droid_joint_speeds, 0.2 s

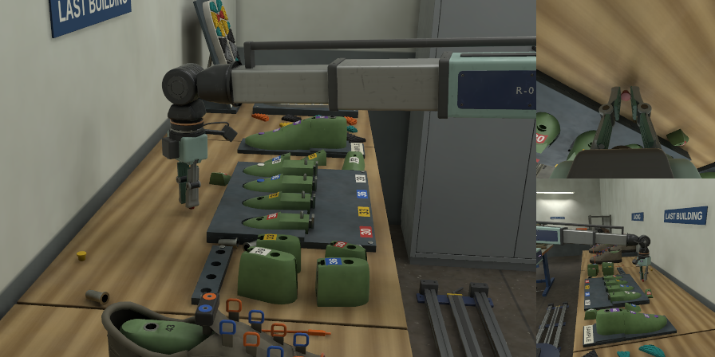R joints 13 86 161 161 0 -85 -53, 810 -174 34, 0 0 -100, 65 -76 0, 15. Torso joints 682. Camera 547 1041 517, 8 -94 -34, -100 -9 2

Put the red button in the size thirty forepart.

[-0.07, 0.11, -0.092, -0.092, 0.00, -0.11, 0.99, 1.00, 0.000]
